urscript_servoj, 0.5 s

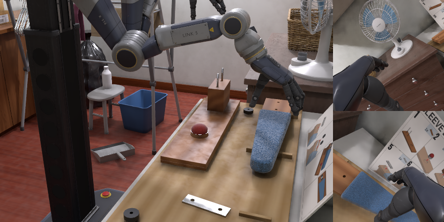R joints -25 39 26 69 -16 -68 -1, 636 -115 100, -1 -1 -100, 100 3 -1, 93, tips 15 -8 124, 21 97 127, 4 102 125, -13 102 122, -27 98 105. L joints 34 3 35 137 52 -103 -40, 323 357 242, 34 0 -94, -94 0 -34, 96, tips 15 12 123, 21 -106 124, 4 -106 125, -13 -107 122, -28 -104 102. Torso joints 640. Base. Camera 705 -1077 477, -33 86 -39, 93 36 -1
servoj([-0.4334, 0.6856, 0.4460, 1.1964, -0.2761, -1.1819, -0.0261]) # right
rq_move(9) # right
set_thumb([0.015, -0.008, 0.124]) # right
set_index([0.021, 0.097, 0.127]) # right
set_middle([0.004, 0.102, 0.125]) # right
set_ring([-0.013, 0.102, 0.122]) # right
set_little([-0.027, 0.098, 0.105]) # right
servoj([0.6009, 0.0483, 0.6052, 2.3867, 0.9091, -1.8030, -0.6959]) # left
rq_move(0) # left
set_thumb([0.015, 0.012, 0.123]) # left
set_index([0.021, -0.106, 0.124]) # left
set_middle([0.004, -0.106, 0.125]) # left
set_ring([-0.013, -0.107, 0.122]) # left
set_little([-0.028, -0.104, 0.102]) # left
set_torso([0.640])
set_base([0.000, 0.000, 0.0000])

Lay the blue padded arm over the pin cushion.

servoj([-0.4368, 0.6640, 0.4457, 1.1762, -0.2741, -1.1365, -0.0130]) # right
set_thumb([0.015, -0.009, 0.124]) # right
set_index([0.021, 0.102, 0.125]) # right
set_ring([-0.012, 0.102, 0.122]) # right
set_little([-0.028, 0.101, 0.104]) # right
servoj([0.6002, 0.0490, 0.6047, 2.3866, 0.9079, -1.8031, -0.6954]) # left
set_base([0.000, 0.000, 0.0002])
